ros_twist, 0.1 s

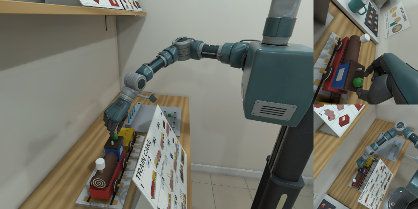R 560 109 176, 27 0 -96, 6 100 2, 17, tips 15 24 124, 15 70 125, 6 43 74, -10 41 66, -21 39 60. Base. Camera 191 674 615, 29 -86 -43, -94 -33 3

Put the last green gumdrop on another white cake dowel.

twist: {linear: {x: -0.025, y: -0.127, z: 0.004}, angular: {x: 0.03, y: 0.08, z: 0.00}}
gripper: {position: 0.017}
thumb: {thumb_x: 0.000, thumb_y: 0.000, thumb_z: 0.000}
index: {index_x: 0.000, index_y: 0.000, index_z: 0.000}
middle: {middle_x: 0.000, middle_y: 0.000, middle_z: 0.000}
ring: {ring_x: 0.000, ring_y: 0.000, ring_z: 0.000}
little: {little_x: 0.000, little_y: 0.000, little_z: 0.000}
cmd_vel: {linear: {x: 0.000, y: 0.000}, angular: {z: 0.00}}
